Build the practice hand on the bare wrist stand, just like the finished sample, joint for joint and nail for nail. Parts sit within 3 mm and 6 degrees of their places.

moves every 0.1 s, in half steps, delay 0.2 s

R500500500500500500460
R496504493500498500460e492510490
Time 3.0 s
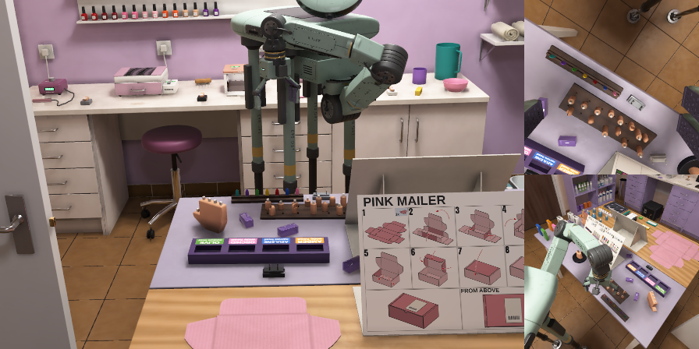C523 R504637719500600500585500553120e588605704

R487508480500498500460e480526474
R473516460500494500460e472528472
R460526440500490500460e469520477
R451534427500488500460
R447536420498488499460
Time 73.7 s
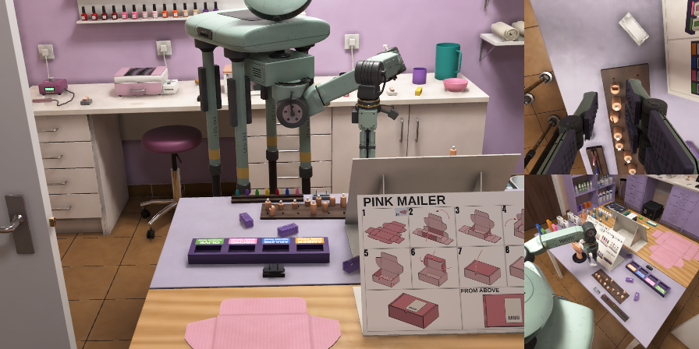C523 R567667679501600500480500402027e599617763

R402534509499510502500e499514456
R405540508499508502500
R411544508499508502500e490508450
R417550507501508502500e497536439
R428552508501508502500e497542439
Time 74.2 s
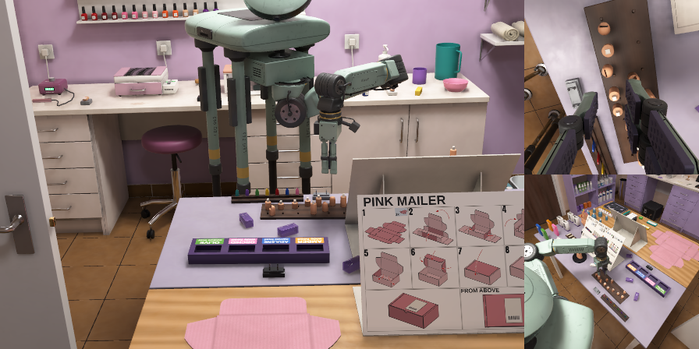C523 R543675681501600499472500404027e599621752

R453546504e496528460
R474540504
R489526501
R498516499
R500508500
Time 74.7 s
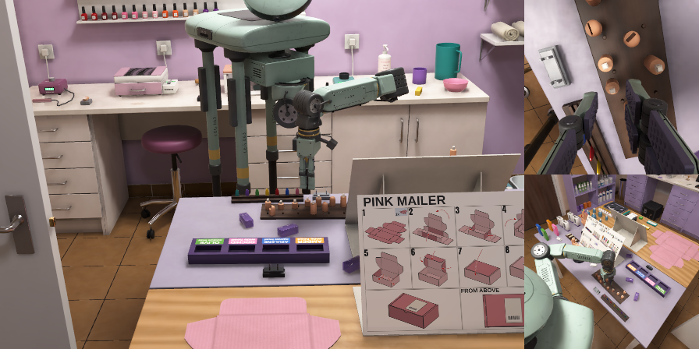C523 R527688683500600500467500405027e598628739

R500504500
hold
hold
R502510499498510499500
R502522499498516499500
R502532499500512500500
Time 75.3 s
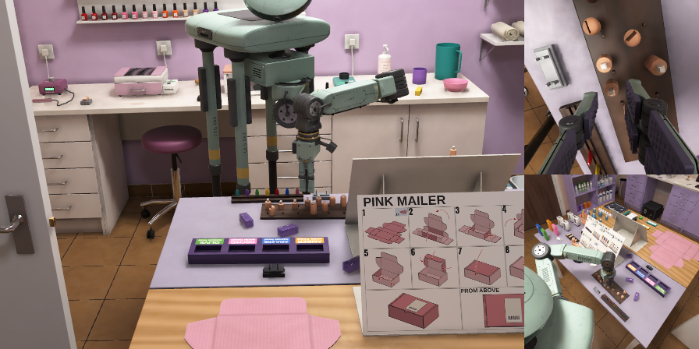C523 R526690683499600500467500405027e598629739

R501536498500506500500
R500536500
R500532500
R500524500
R500514500
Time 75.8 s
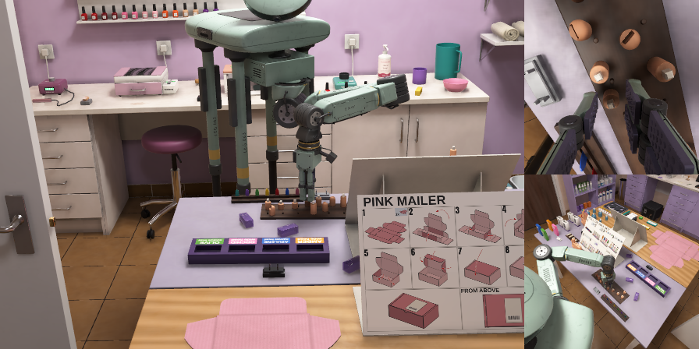C523 R527697682500600500459499409027e599634738

R500506500
R500502500
hold
hold
R500500500500500500473
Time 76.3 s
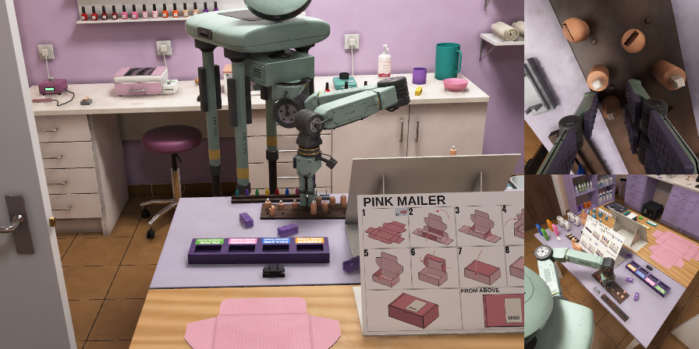C523 R527702682500600499459499409027e599635737

hold
hold
hold
hold
hold
hold
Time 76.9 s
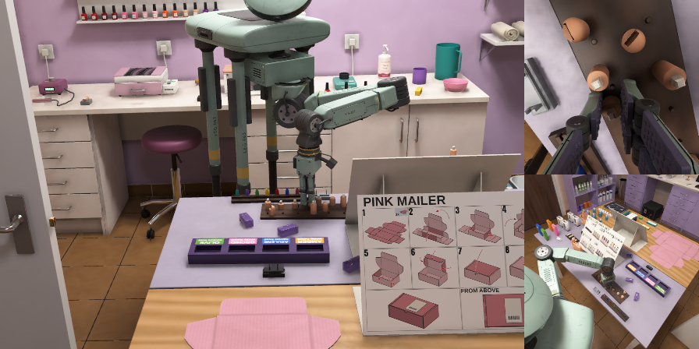C523 R527702682500600499459499409017e599635737

hold
hold
hold
R500486500
R502468501
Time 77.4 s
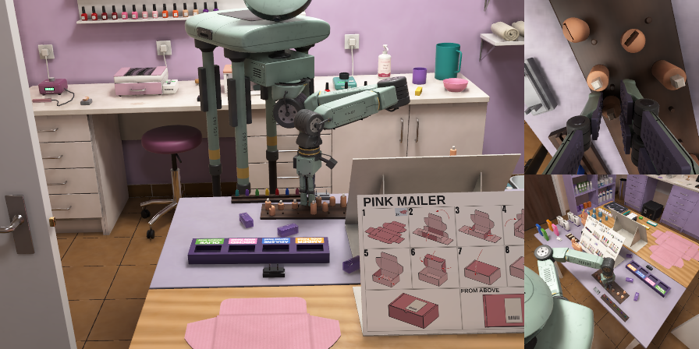C523 R527702682500600499459499409016e599635737

R515446500e500484515
R532432496
R549422494502498501500
R559418495
R568418493501498498500
